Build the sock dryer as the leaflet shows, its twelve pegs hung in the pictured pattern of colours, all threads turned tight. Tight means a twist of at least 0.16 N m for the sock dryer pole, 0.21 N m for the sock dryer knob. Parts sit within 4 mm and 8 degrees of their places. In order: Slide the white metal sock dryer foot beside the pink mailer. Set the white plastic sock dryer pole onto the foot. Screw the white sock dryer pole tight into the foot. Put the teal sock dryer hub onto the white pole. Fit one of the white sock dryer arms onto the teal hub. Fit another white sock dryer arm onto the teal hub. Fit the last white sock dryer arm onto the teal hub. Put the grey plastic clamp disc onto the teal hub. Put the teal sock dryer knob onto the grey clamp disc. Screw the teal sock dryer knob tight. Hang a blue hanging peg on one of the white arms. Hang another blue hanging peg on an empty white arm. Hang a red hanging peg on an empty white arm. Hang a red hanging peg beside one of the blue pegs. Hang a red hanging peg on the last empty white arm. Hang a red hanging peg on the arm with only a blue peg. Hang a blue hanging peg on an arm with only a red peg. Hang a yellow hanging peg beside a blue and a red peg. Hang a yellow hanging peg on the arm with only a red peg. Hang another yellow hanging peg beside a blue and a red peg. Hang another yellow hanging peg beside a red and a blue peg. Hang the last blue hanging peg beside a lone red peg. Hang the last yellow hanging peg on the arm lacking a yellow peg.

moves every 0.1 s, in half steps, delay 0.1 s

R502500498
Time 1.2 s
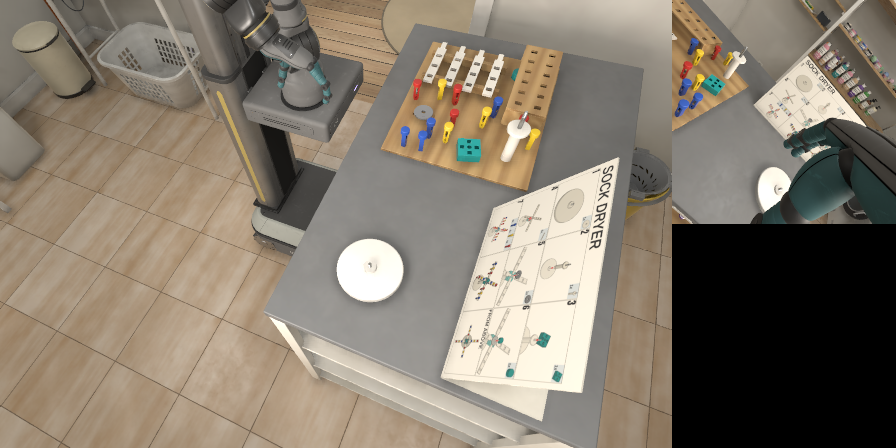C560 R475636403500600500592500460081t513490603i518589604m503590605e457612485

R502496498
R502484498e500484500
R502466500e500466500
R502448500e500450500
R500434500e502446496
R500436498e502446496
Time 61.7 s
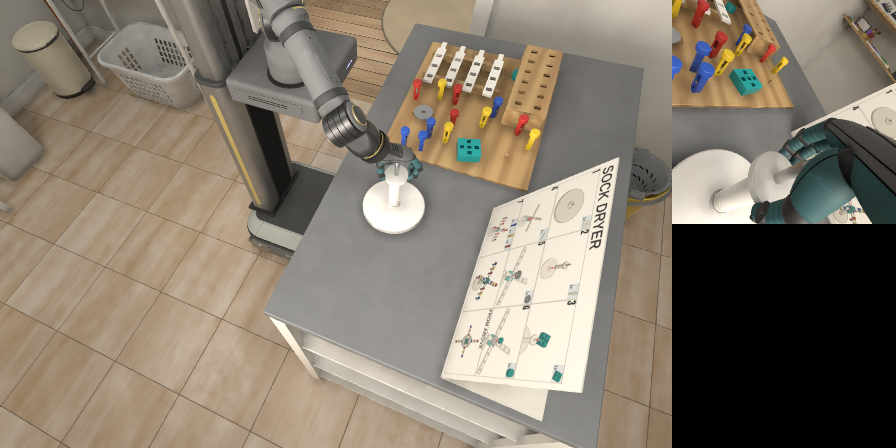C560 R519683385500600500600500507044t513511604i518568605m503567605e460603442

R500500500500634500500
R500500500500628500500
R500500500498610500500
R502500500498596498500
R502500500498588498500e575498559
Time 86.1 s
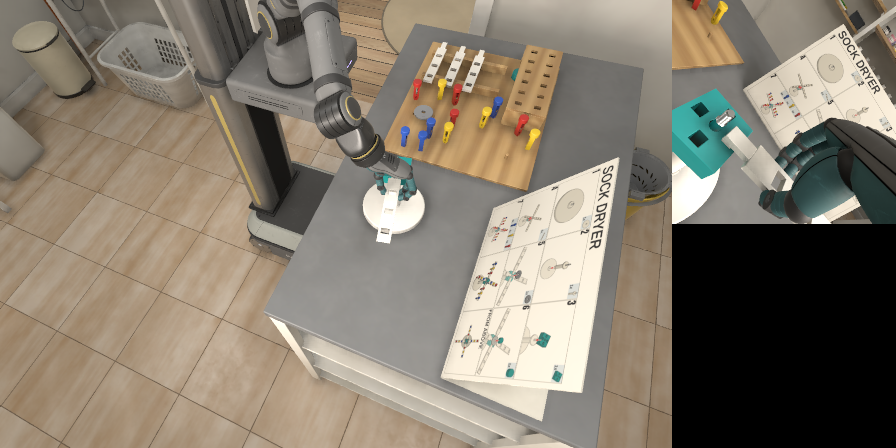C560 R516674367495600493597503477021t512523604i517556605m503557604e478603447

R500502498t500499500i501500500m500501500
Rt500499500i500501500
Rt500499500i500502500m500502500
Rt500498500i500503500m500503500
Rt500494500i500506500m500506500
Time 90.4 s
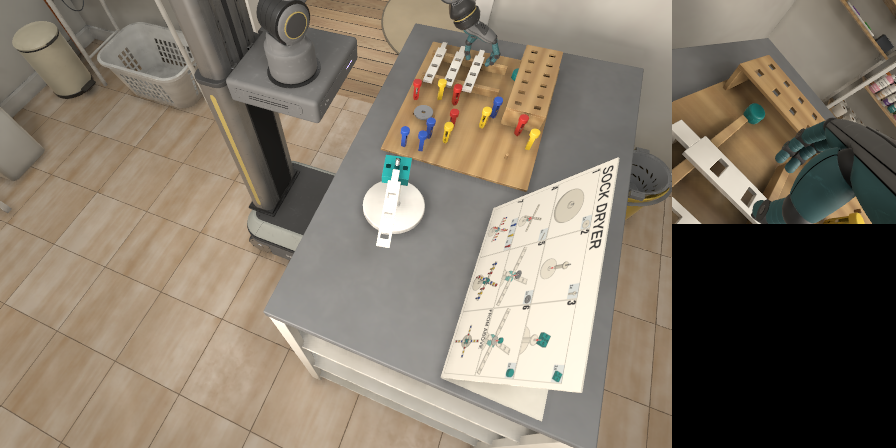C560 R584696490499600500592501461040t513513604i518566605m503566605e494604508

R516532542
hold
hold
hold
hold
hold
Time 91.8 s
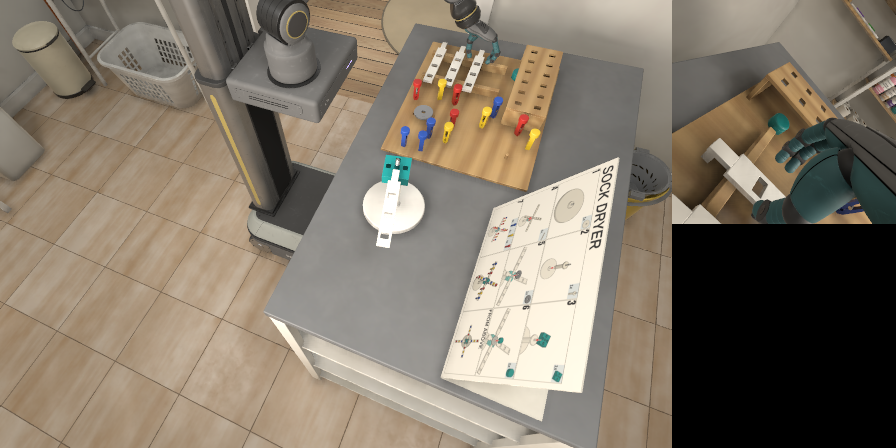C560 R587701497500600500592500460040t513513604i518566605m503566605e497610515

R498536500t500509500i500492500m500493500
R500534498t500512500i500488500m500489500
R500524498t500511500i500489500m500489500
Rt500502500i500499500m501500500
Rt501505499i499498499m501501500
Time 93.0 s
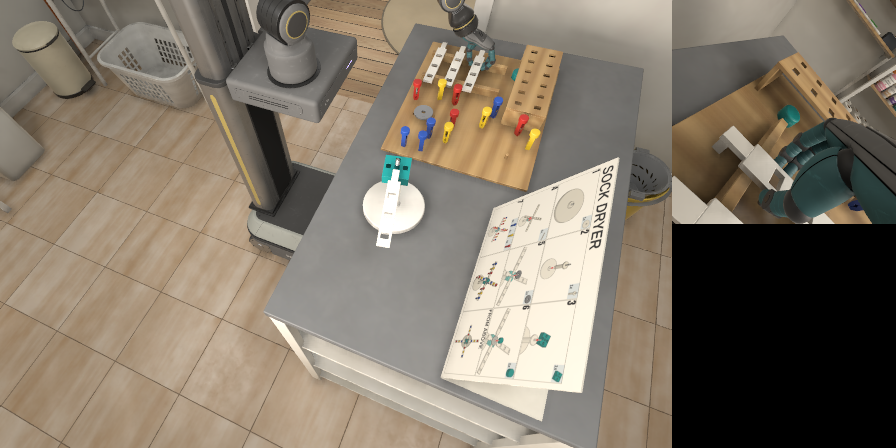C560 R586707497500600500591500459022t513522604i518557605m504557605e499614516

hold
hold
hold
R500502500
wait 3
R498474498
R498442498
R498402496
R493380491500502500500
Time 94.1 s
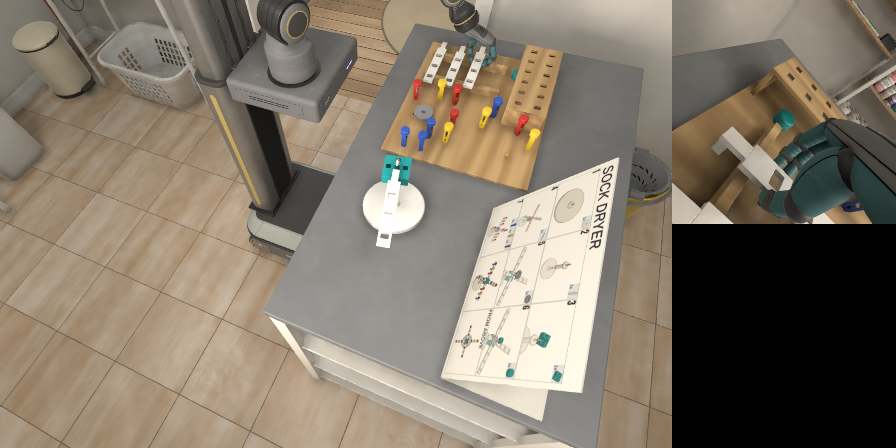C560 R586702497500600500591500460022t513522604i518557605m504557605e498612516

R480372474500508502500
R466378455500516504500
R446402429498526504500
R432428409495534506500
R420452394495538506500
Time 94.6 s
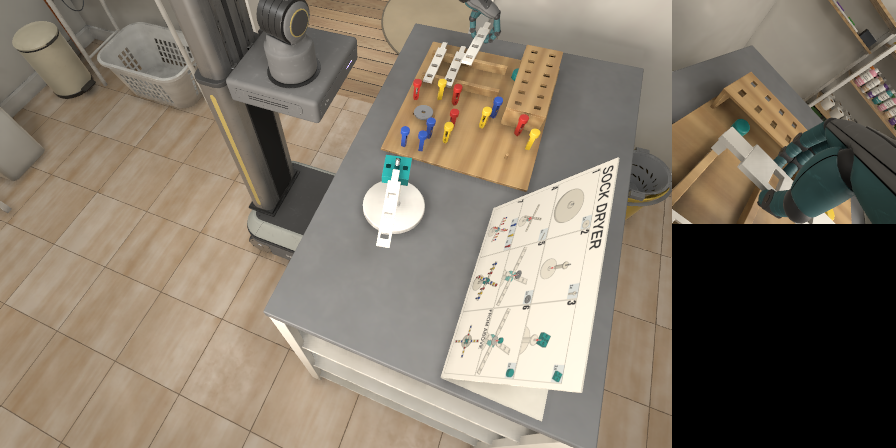C560 R580678490499600499587501451022t513522604i518557605m504557605e487601512

R414468387495540506500
R412476385495542506500e462482496
R412480385493542507500
R412480387493542507500
R412480387491542505500
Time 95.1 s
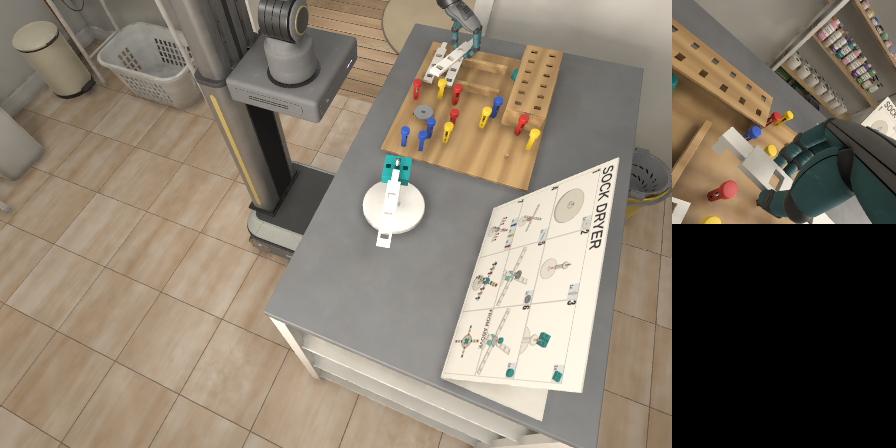C560 R563672467495600497570502429022t513522604i518557605m504557605e477595510

R412480385491542505500t500509498m500498500
R412478385491542505500
R412478385491542505500
R410478385491542505500
R412478385489540505500
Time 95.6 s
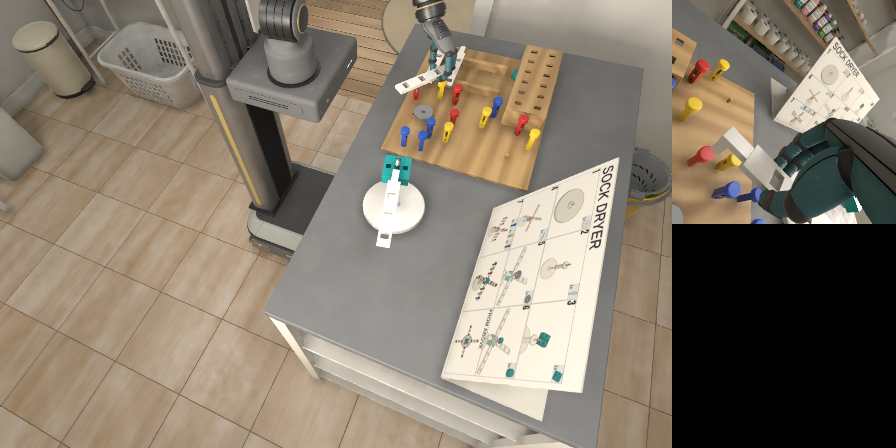C560 R545668444490599494546499411022t512523604i518557605m504558605e474594510

R412480385489540505500
R412480385490540503500
R412480387490542503500
R412478387490542503500
R414478387488540503500
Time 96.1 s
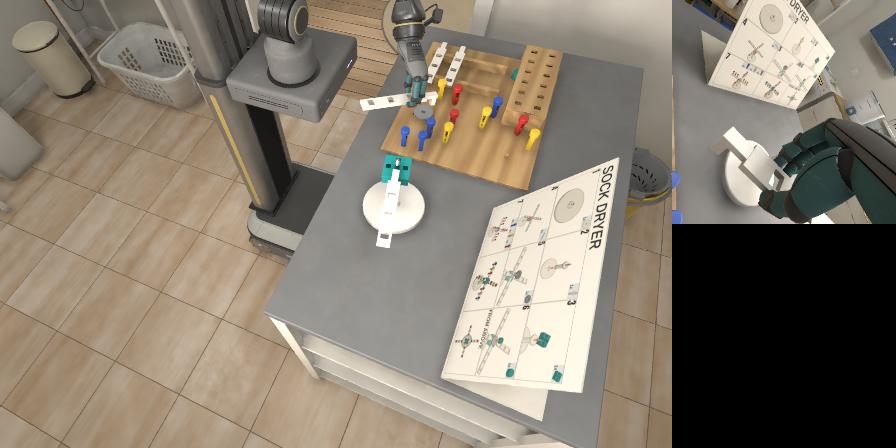C560 R527664421486599491519494402022t512523604i518557605m504558605e478595509

R414478387488540503500
R414480387488540503500
R414484389488540503500
R419494396488536503500
R441516422490526501500
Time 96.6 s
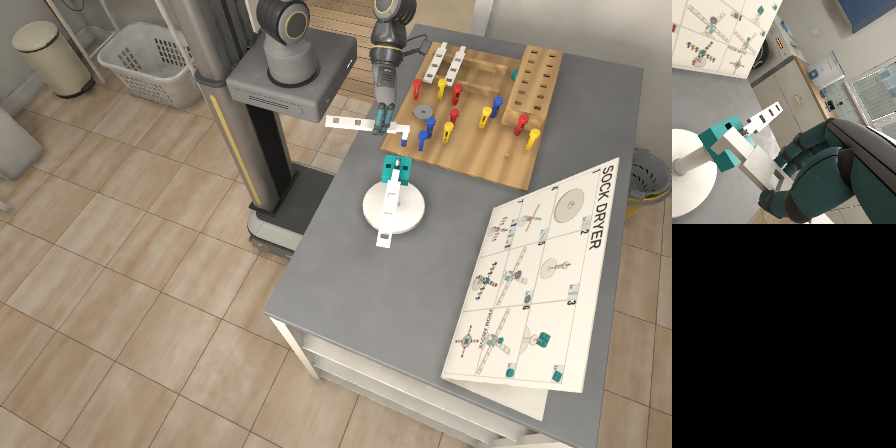C560 R509659398481597489490486401022t512523604i518557605m504558605e488597501

R464536452494516499500
R486536479
hold
hold
hold
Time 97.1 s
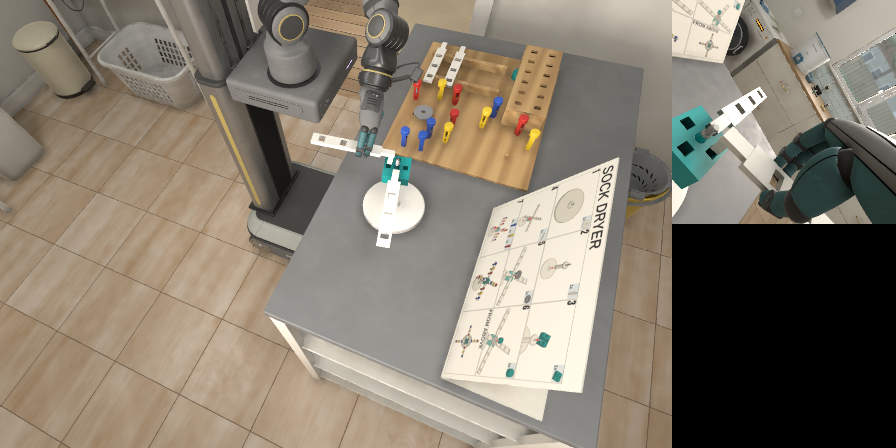C560 R503664390480597487481483403022t512523604i518557605m504558605e495600494

R500500500
hold
R498502498502500502500
R497502494503502506500t502508498m500496498
R497504492505502507500
R499506494
R500508496
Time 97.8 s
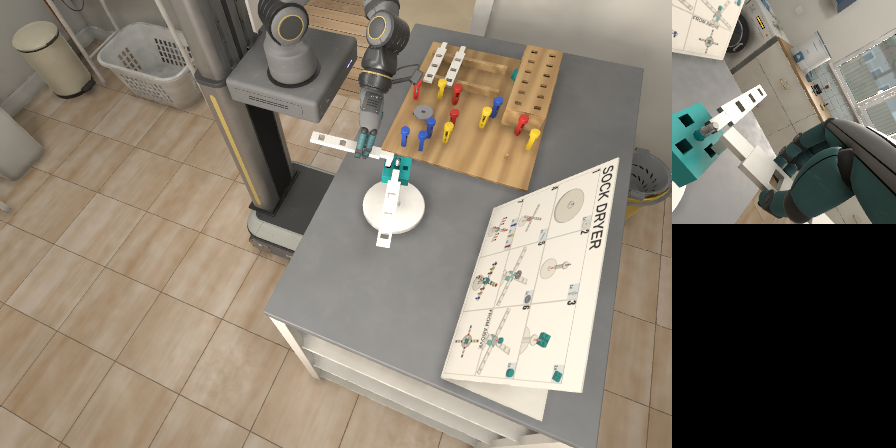C560 R502665389477597489480484403022t513522604i518557605m504557605e496600493

R502510498
R502508500
R502504502t500509498m500498500
R504502502
R506502505
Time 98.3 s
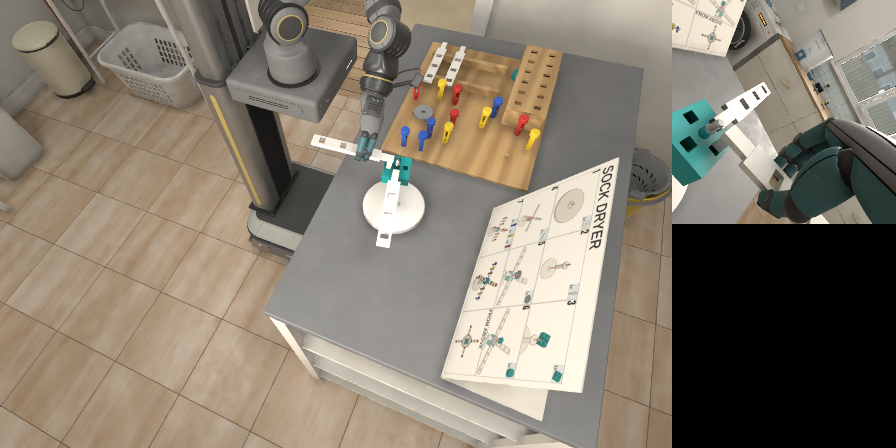C560 R502667389477597490480485403022t513522604i518556605m503557605e496601492

R502504500505502494500
R496510496513504485500
R491514491520504478500
R489518489525504474500
R491516491520502480500
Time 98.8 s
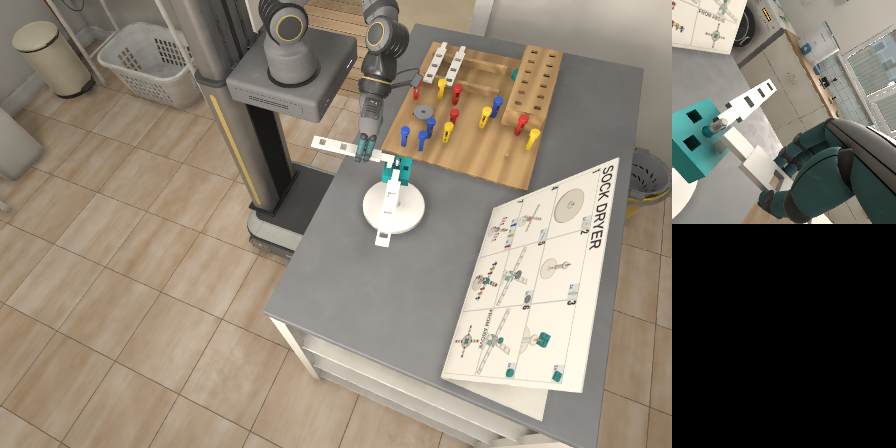C560 R502668389483598495478492403022t512522604i518556605m503557605e494599489

R495510493
R498504496505500494500
R500500498
hold
hold
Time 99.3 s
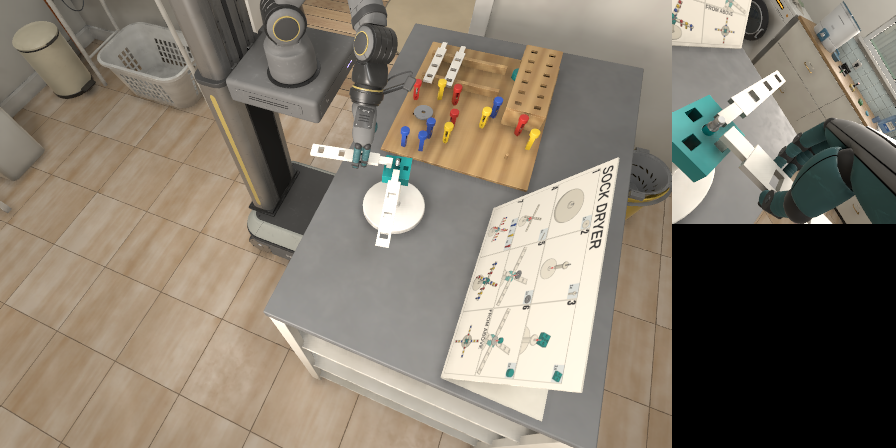C560 R502670388492600504477502403022t512522604i518556605m503557605e489596483

R504504500496502504500t502514496i500491497m500495498
R506510503491502507500t502517495i499489497m500494498
R506518503t502519494i499488496m500493497
R504522502
R502520500498500498500t504518495
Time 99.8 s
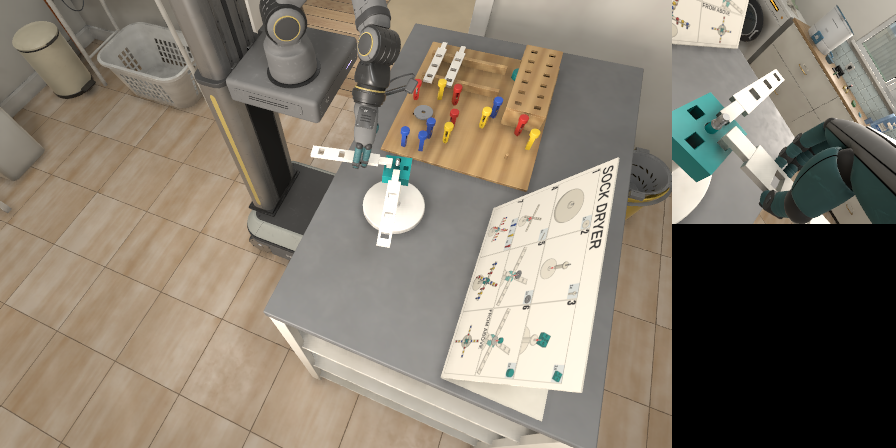C560 R502672389489599501476498403021t511523604i517556605m503557605e492597485

R500514500499498492500
R498506496499492492500
R497502490499484494500
R498502480498470498500
R499502472500460500500
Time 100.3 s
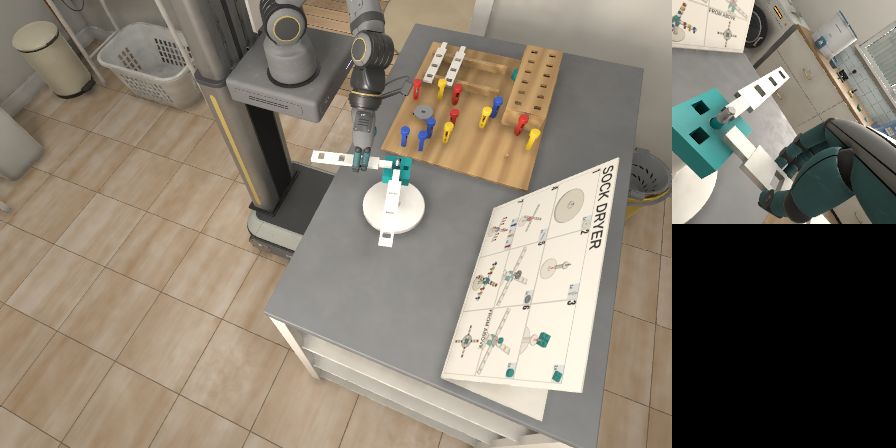C560 R501674388493600499481498402021t512522604i517556605m503556605e490596484

R499502468500454500500
R501500468500452500500
R503500468500450500500
R505498468500450500500
R507498469500450500500
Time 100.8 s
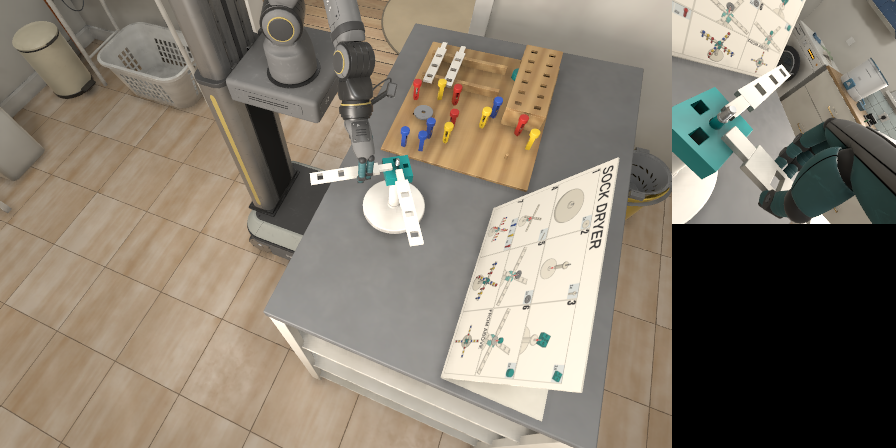C560 R501675382493600497514498401021t512522604i517555605m503556605e480592476

R509498469498452500500
R511498469498450500500
R513498471498450498500
R515498471500450498500
R517498473500450498500
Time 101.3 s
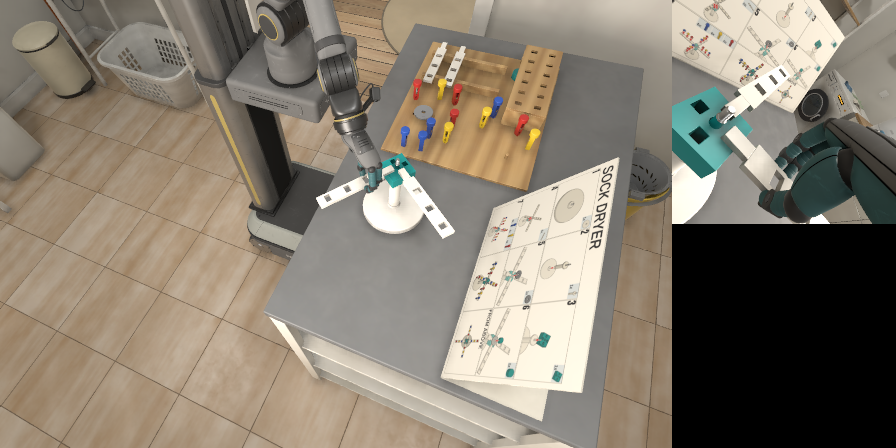C560 R504674376495600495548498412021t512522604i517555605m503556605e471591467

R521500474500450500500
R522500476500450500500
R522500476498450500500
R524500478498450500500
R524500480500450500500
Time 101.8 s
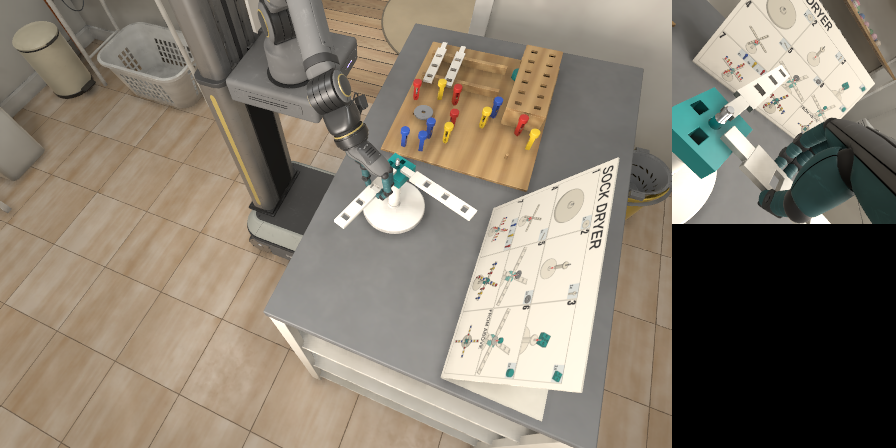C560 R508674371497600493575498434021t512522604i517555605m503556605e468594458

R526500482500450500500
R528500485500450500500
R529500487500452500500
R525500490500458500500t502519494m500494498
R521500494500468500500t501514496i500492498m500496499
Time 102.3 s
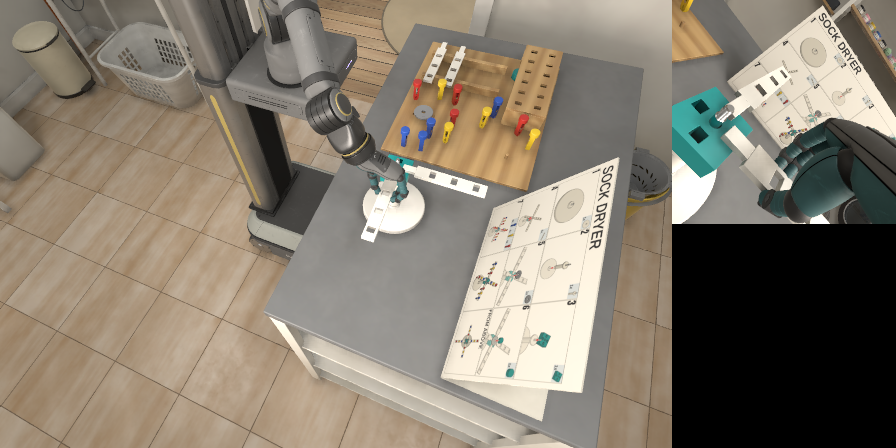C560 R513674367499600492594498465021t513522604i517555605m503556605e468599448

R512500497500480500500t500505499i500497500m500499500
Rt500499500i500501500m500501500
R502500498t500498500i500501500
Rt501498500i500502500m500502500
Rt501498500i500502500m500502500
Rt501494500i500505500m500506500
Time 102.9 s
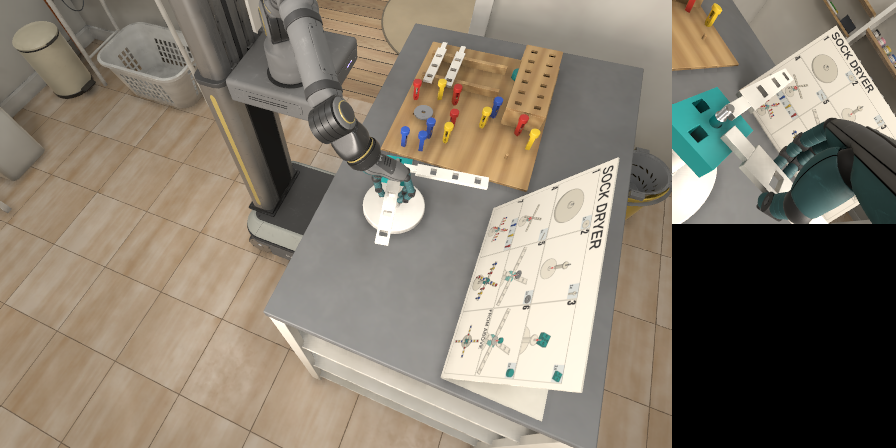C560 R515674367500600492597498476025t512520604i517558605m503558605e468602444

Rt500493500i500507500m500507500
Ri500506500
Ri500504500
hold
hold
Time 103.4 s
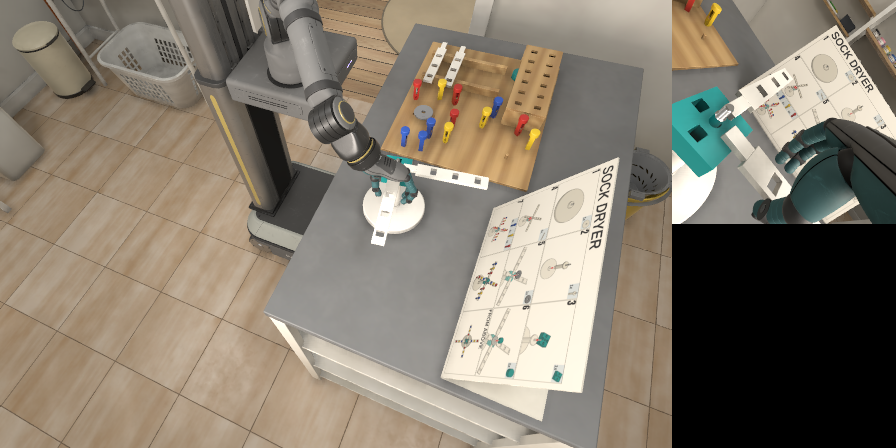C560 R515674367500600492597498476040t512513604i518566605m503566605e468602444

hold
hold
hold
hold
R502500502
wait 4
R502472500
R506442505
R520416524
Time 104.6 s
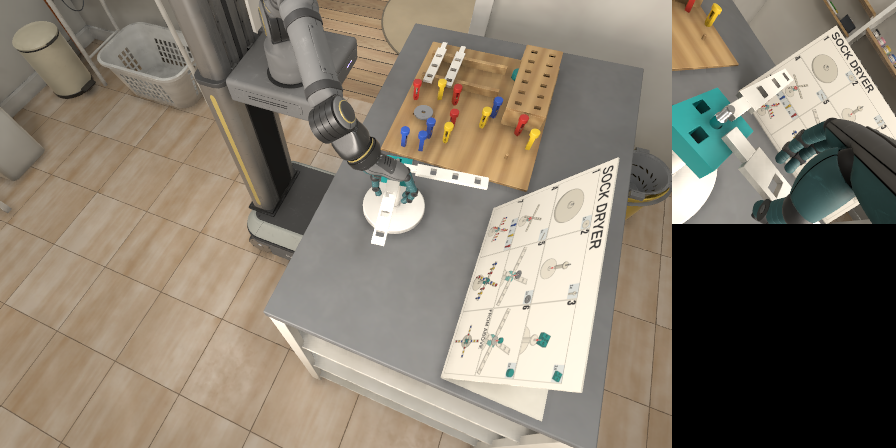C560 R515674367500600492597498476040t512513604i518566605m503566605e468602445

R540410548500502498500
R563430576502504498500
R579458596
R588486607504504500500
R590498613502504500500
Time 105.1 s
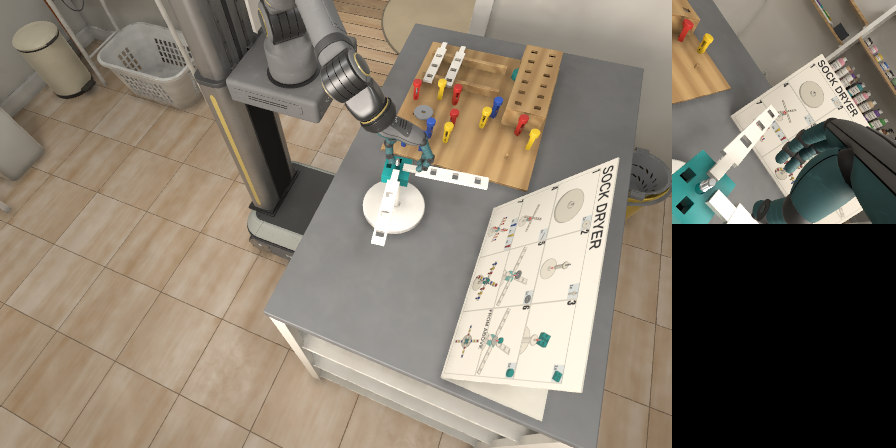C560 R524659377501600493597497474040t512513604i518566605m503566605e469595455

R585508617502504500500
R579514620502504500500
R573522623504504500500
R567528625504504500500
R558536626504504500500
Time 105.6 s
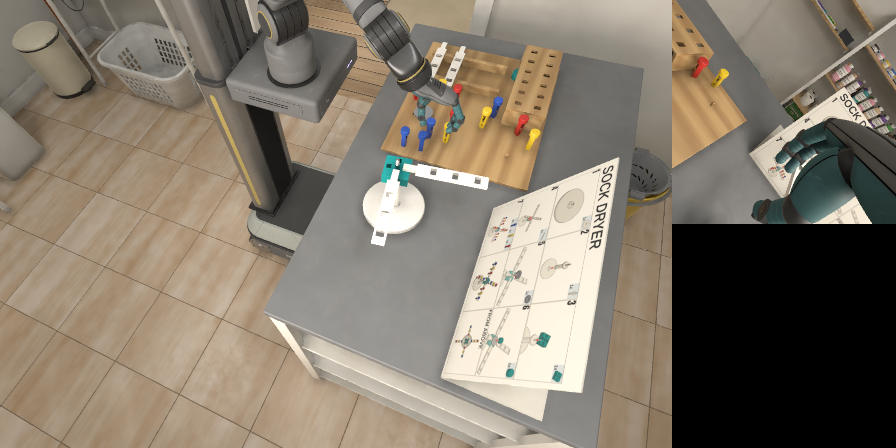C560 R541660401500600494596498471040t512513604i518566605m503566605e469590468

R552542627502504500500
R546546629502504498500
R542548629502504498500
R540550630502504498500
R538550628502504500500
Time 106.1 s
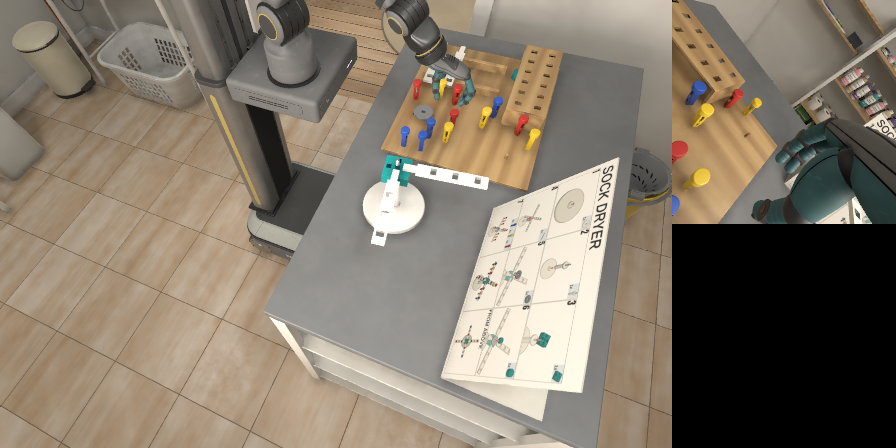C560 R552669428500600496595498468040t512513604i518566605m503566605e468588476

R540552630502504500500
R540552630504504500500
R542552631
R540550630504504498500
R540552630502504498500
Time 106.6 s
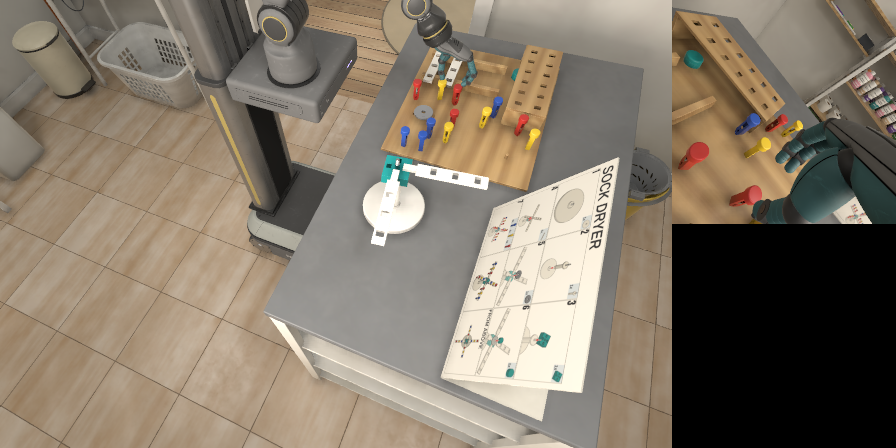C560 R560680455500600497594499465040t512513604i518566605m503566605e472589480

R540552630502506498500
R540550630502506500500
R540550628
R538550628504504498500
R537550624504504498500
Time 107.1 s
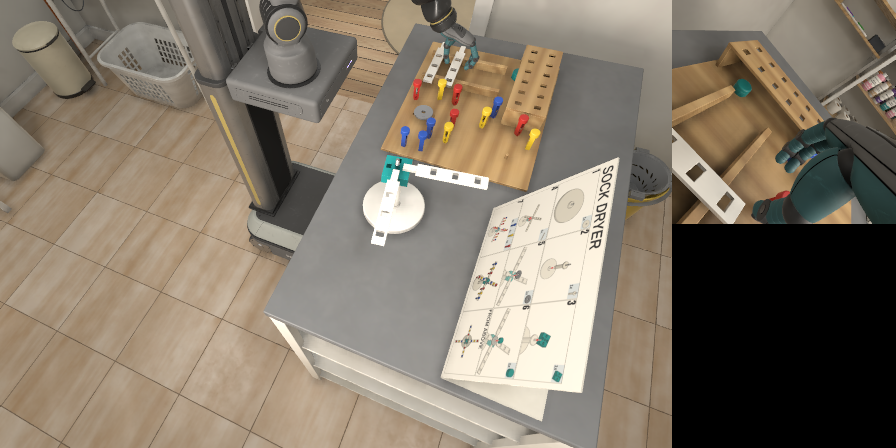C560 R568690482499600498593500462040t512513604i518566605m503566605e483593491

R530548603
R523544576
R514530544
hold
R502504504
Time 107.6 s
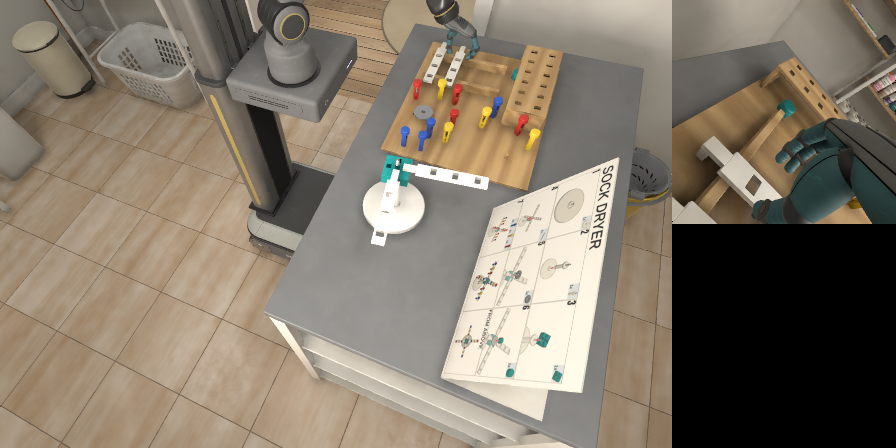C560 R574700502500600500592500460040t512513604i518566605m503566605e492600502

hold
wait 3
R498498496
hold
hold
R500498496
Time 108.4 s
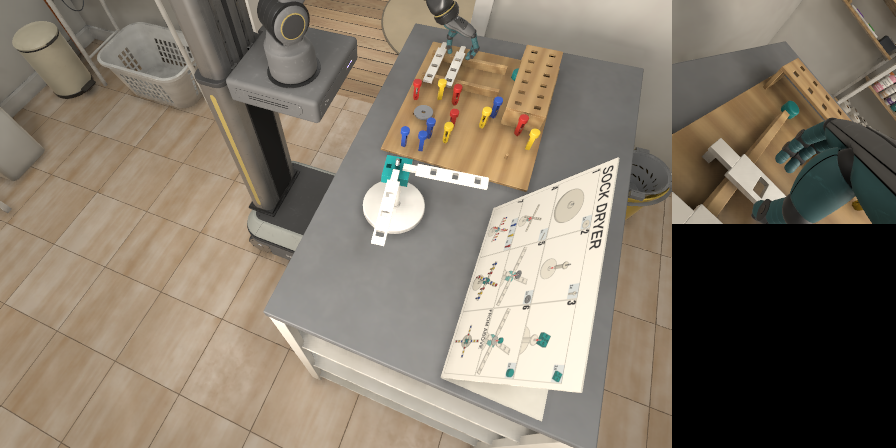C560 R574701503500600500592500461040t512513604i518566605m503566605e492600503

hold
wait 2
R500514500500502500500
R500526500t500504500i500497500m500497500
R500536500t500509500i500492500m500492500
R500534498t500513500i500488500m500488500
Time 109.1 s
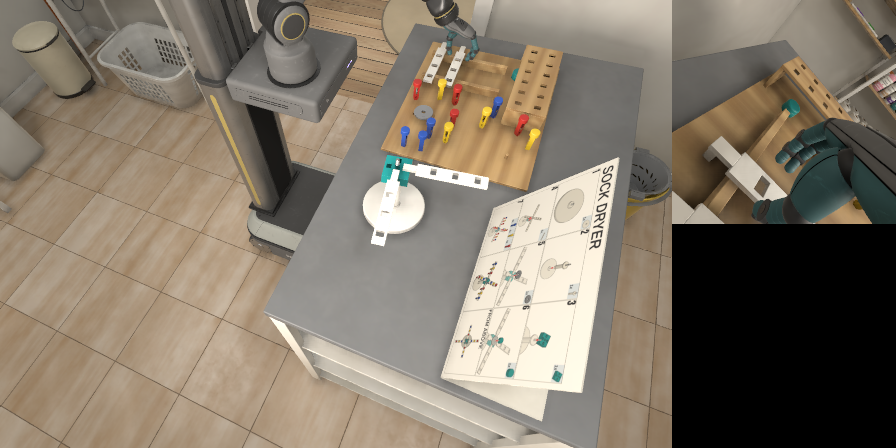C560 R574702503500600500592500460039t512513604i518565605m503565605e493601504

R498524498t500504500i500495500m500496500
R498512498t501505499i500497499m501499499
Rt501509498i500496499m501499499
Rt501510497i500494498m500497499
hold
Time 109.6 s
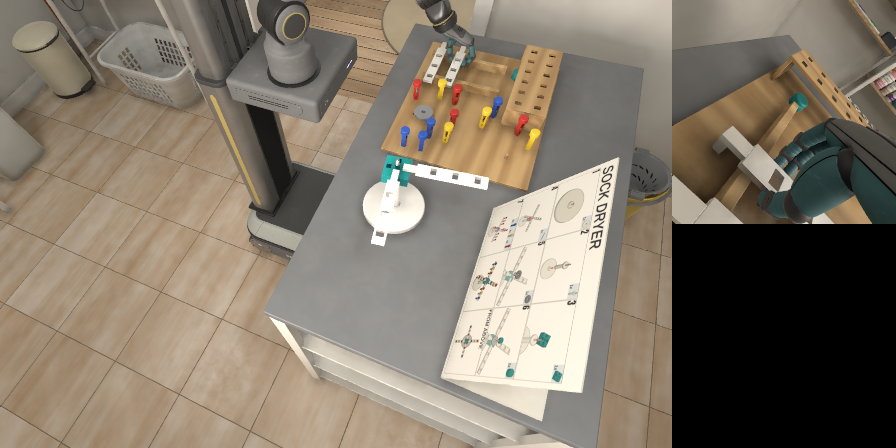C560 R574707503500600500591500460023t513523604i518557605m504558605e494603507

Ri500493498m500496499
Ri500494499
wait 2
R500472498
R500442498
R498404496
R495380489500502500500
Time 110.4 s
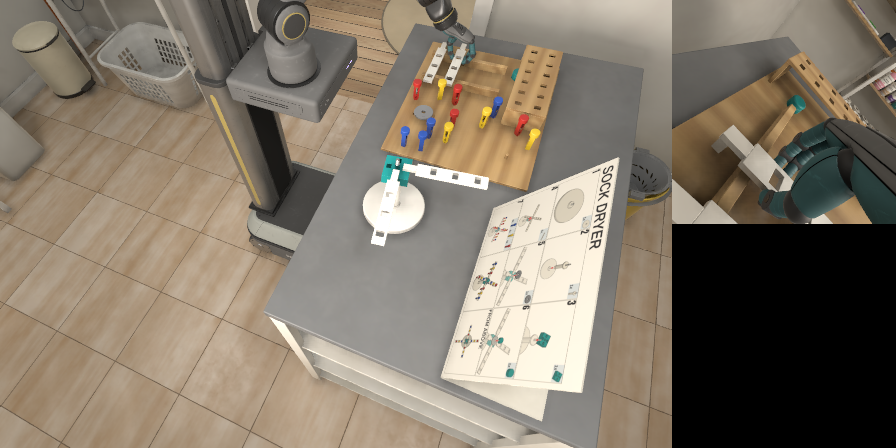C560 R574704503500600500592500460022t513523604i518557605m504557605e493602505

R486370475500508502500
R474372455498516504500
R456392432498524504500
R444412410497530506500
R434434395495536506500
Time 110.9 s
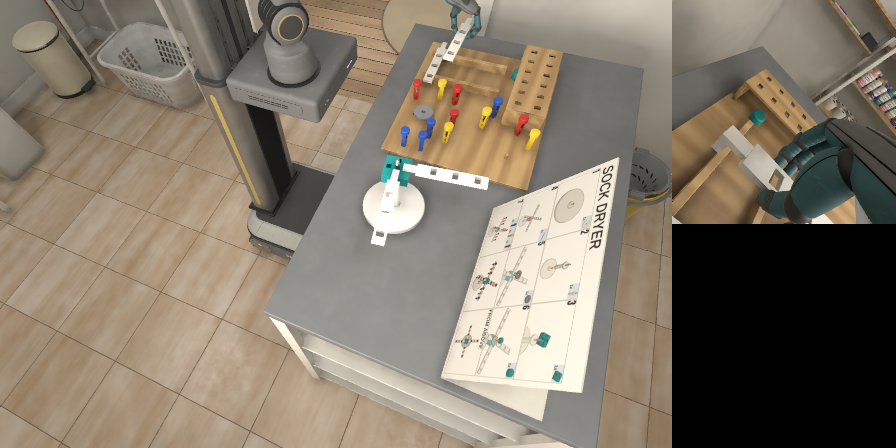C560 R570679497499600499588500453022t513523604i518557605m504557605e480592493

R430448387495538508500
R429456383493540505500
R427458381493542505500
R427460379493542505500
R427462381493542505500
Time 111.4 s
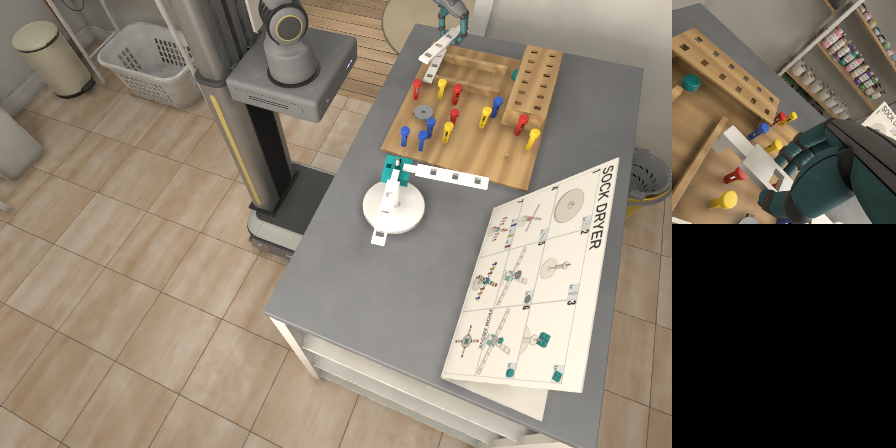C560 R556667475496600497573501432022t513523604i518557605m504557605e466587486

R427466379493542505500
R425468378491542505500
R425472378491542505500
R425478378491542505500
R425484376491542505500
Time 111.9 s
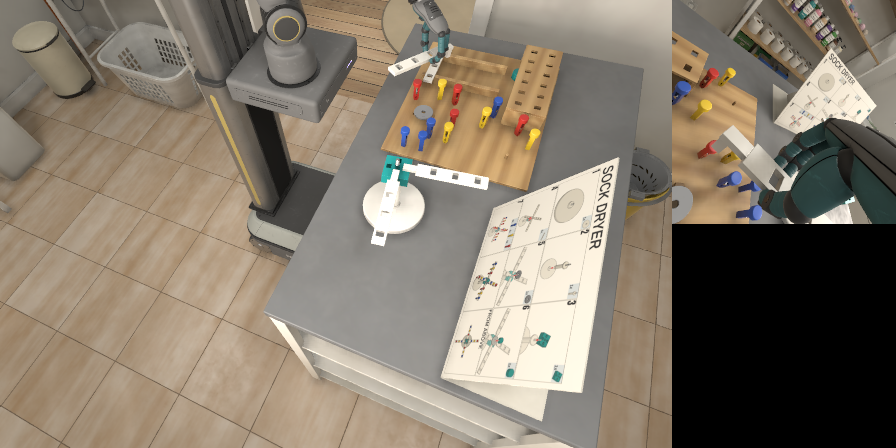C560 R541660451491599494551500414022t513523604i518557605m504557605e456587482

R425488376489542505500
R425492376489542505500
R425496378490542503500
R423500378488542503500
R425500378488542503500
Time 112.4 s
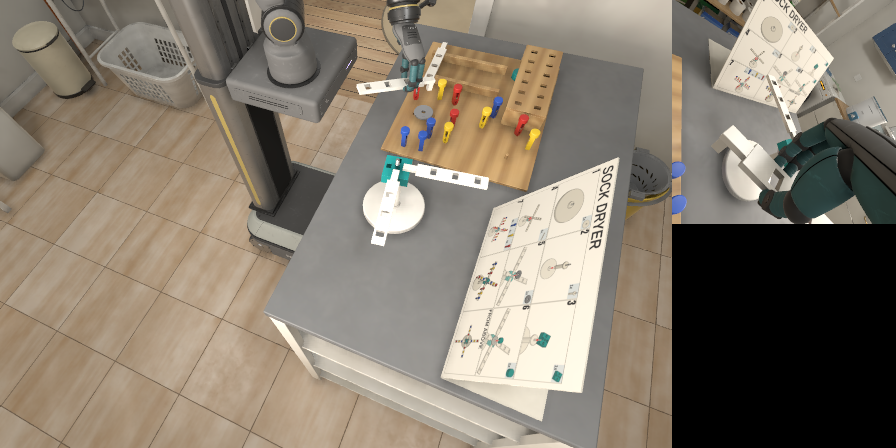C560 R525658425486599492523495403022t513523604i518557605m504557605e454587481

R425500378488542503500
R425500378488542503500
R427506381488540503500
R430512387488536503500
R450530417490528501500
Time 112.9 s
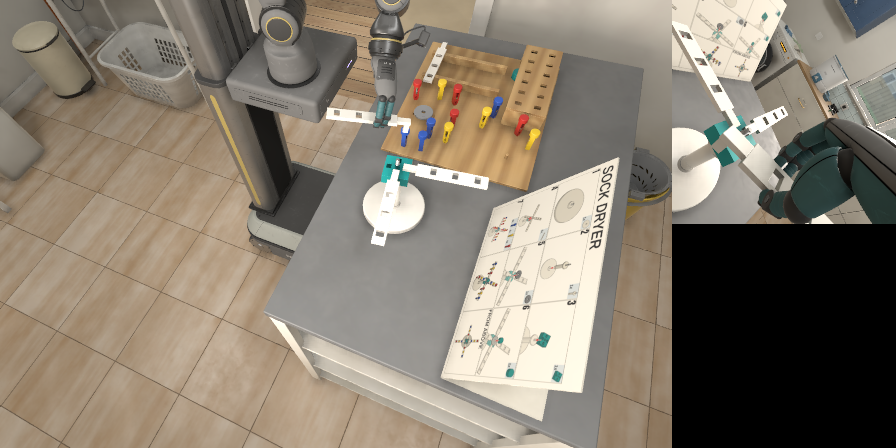C560 R510658400482598489493488401022t513523604i518557605m504557605e461587480

R469542449
R488538479
R497522492498502500500
hold
hold
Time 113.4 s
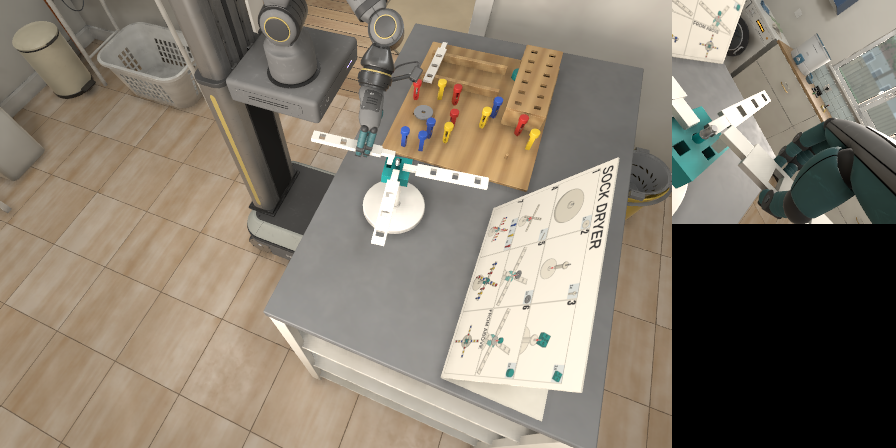C560 R503664389480597487481483403022t513523604i518557605m504557605e470589477

hold
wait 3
R502502500
hold
hold
hold
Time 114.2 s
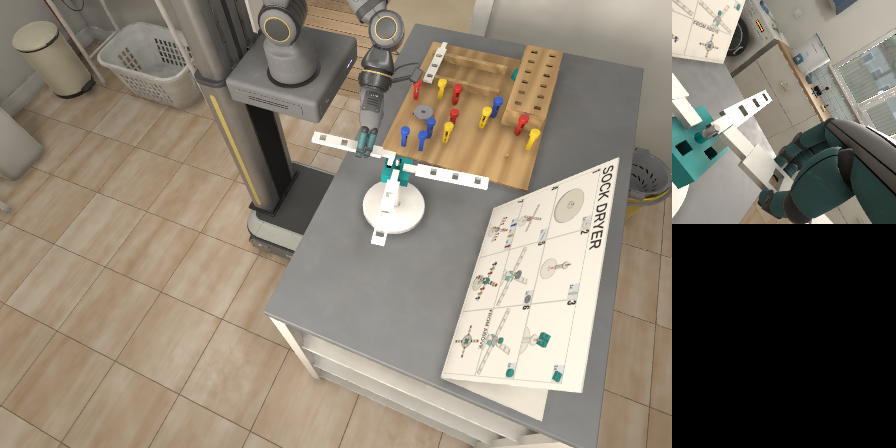C560 R503665389480597487481483403022t513523604i518557605m504557605e470589477

R500502502500506504500
R500504504497510508500
R500506504
R502508502
R500508500
R502508500
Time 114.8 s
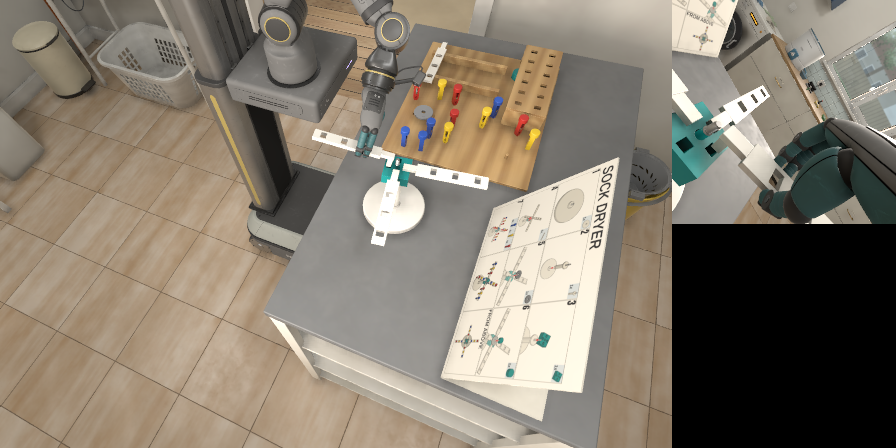C560 R503665390476596487477481404022t513523604i518557605m504557605e473589476

R502506502
R504504502
R506504505
R506504503502500498500
R500508498509502491500
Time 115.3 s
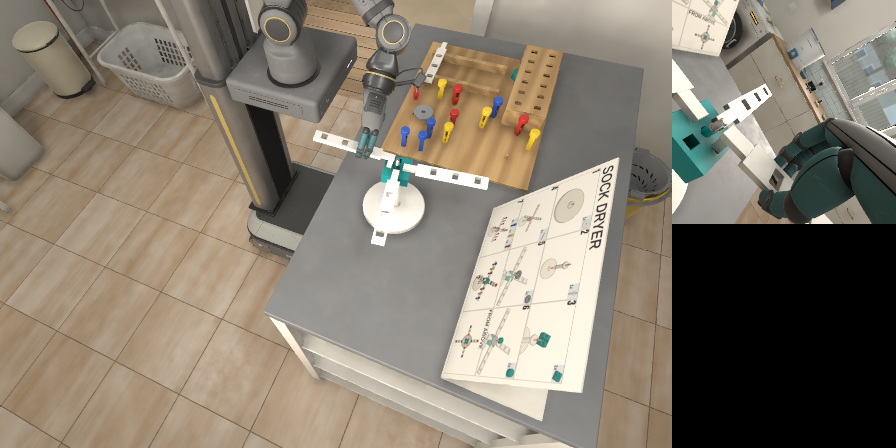C560 R503667391476596487477481404022t513523604i518557605m504557605e474590476

R493512493516504479500
R489516491523504474500
R489518489521502474500
R493512491516502481500
hold
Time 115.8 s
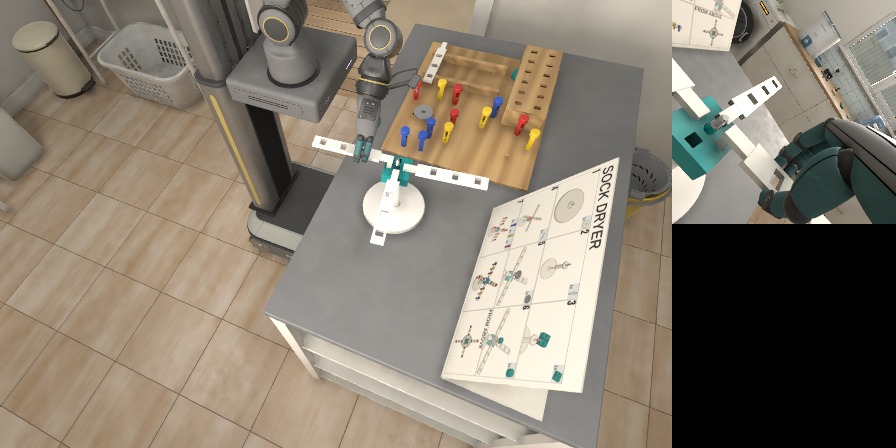C560 R502669390487599497474494404022t513523604i518557605m503557605e472589475

R500500498502500496500
hold
hold
hold
R502506498t502513497i499490497m500495498
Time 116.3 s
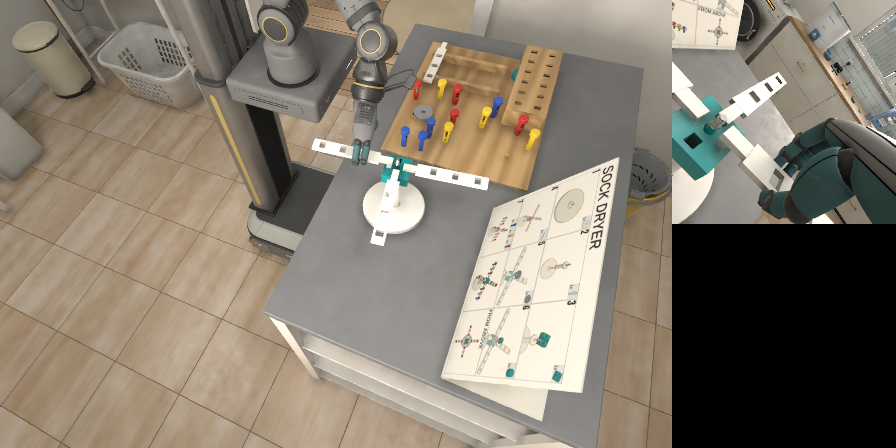C560 R502670390492600501474498404022t513523604i518557605m504557605e471589475

R504514498498502502500t502516496i499488497m500494498
R504520498t502517496
R504522498498500500500m500494498
R502518500498500496500t503518495
R500514500499498492500
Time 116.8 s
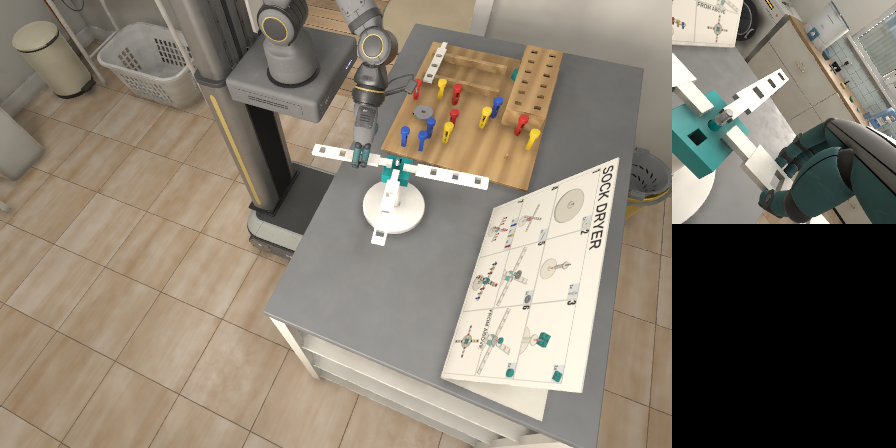C560 R502673390492600500473497404021t512523604i517556605m503557605e473590474

R498508496499492492500
R497502488499484494500
R498500480498472498500
R498500474500462500500
R499502472500456500500
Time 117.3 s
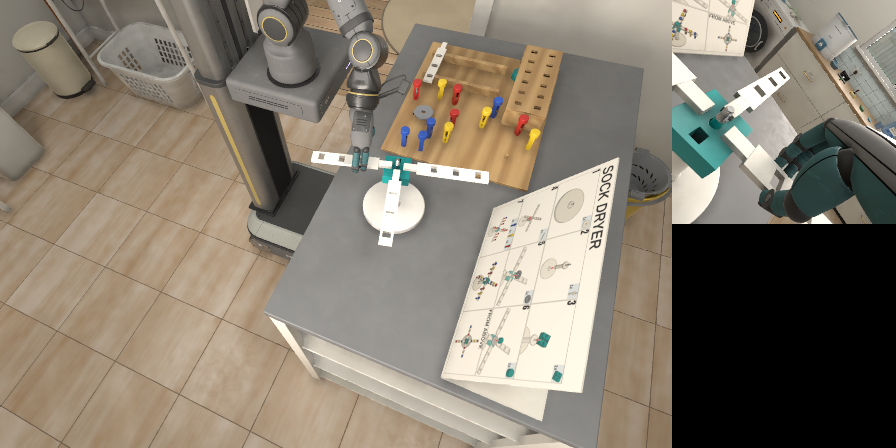C560 R501674388496600498483497402021t512523604i517556605m503557605e471589474

R501502470500454500500
R501500468500452500500
R503500468500452500500
R505500468500452500500
R507500469500454500500
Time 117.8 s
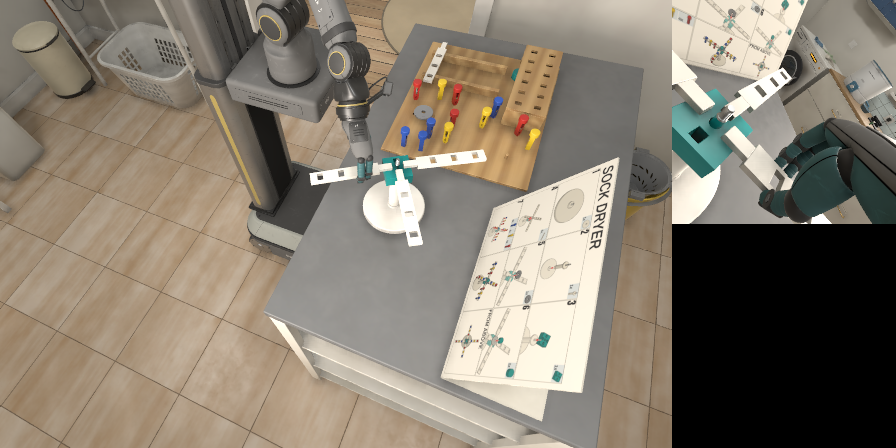C560 R501674382497600498516498401021t512523604i517556605m503557605e469589472

R509500469498454500500
R511500469498452500500
R513500471498452500500
R515500471500452500500
R517500473500452500500
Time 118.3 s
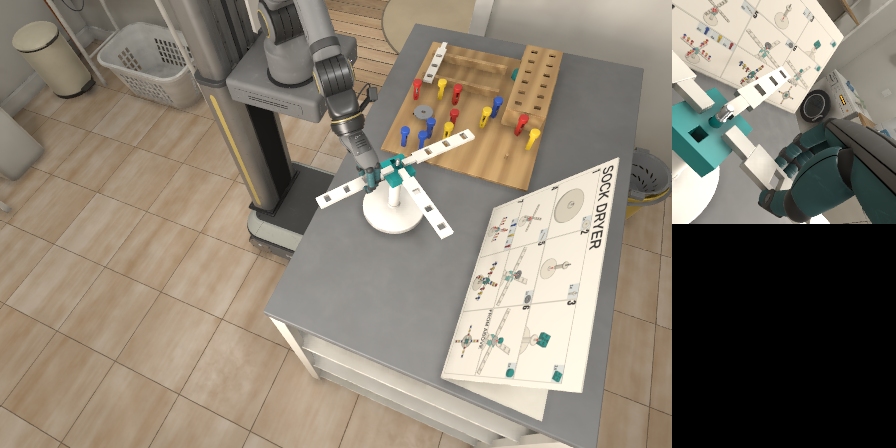C560 R503675376497600496547498412021t512523604i517556605m503557605e466591465

R518500476500452500500
R520500476500452498500
R522498476498452498500
R524498478498452498500
R524500480498454500500
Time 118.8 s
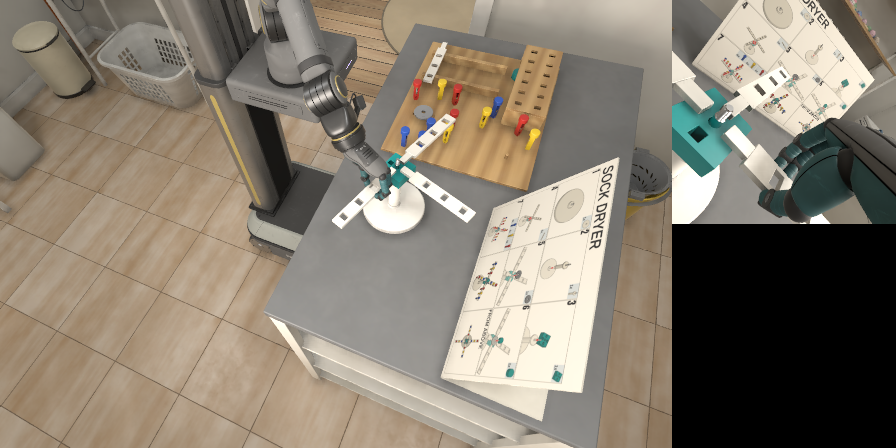C560 R507674371499600496574498433021t513523604i517556605m503557605e462594455

R526500482500454500500
R526500484500454500500
R528500485500452500500
R527500487500454500500
R525500490500460500500
